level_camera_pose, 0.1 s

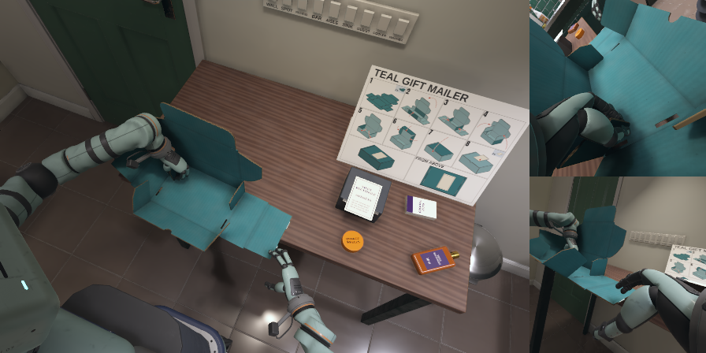R 35 866 215, -55 70 46, 15 -46 88, 70, tips 13 -2 105, 18 81 106, 3 81 105. L -250 874 494, -24 97 6, -94 -25 22, 0, tips 15 -32 103, 17 -41 102, 5 -42 102. Base. Camera 1686, 2 87 49, 100 -2 0
R509717304445570546515454588070t500500500i500500500m500500500 L438718373476597506406475522000t500500500i500500500m500500500 B500500500

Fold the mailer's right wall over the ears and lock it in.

R512725302445570546515455588070i500499500m500499500 L437721374475597506406474522000t502470483i499513493m499505498
